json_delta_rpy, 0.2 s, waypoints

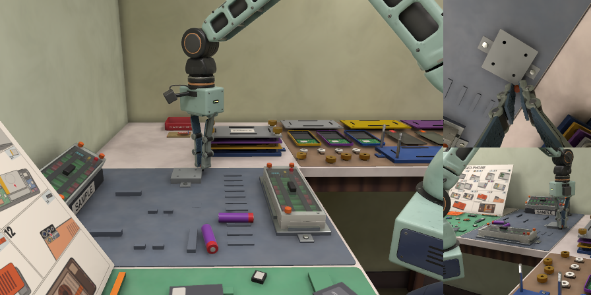R 562 112 857, 0 0 -100, 100 -6 0, 11. Base. Camera -9 705 1146, 62 -72 -30, -76 -65 0

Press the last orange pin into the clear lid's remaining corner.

{"arm": {"position": {"x": 0.2, "y": -0.2, "z": -0.8}, "grip": 0.00}, "base": {"forward": -0.1, "left": 0.1, "turn_left": 0.0}}
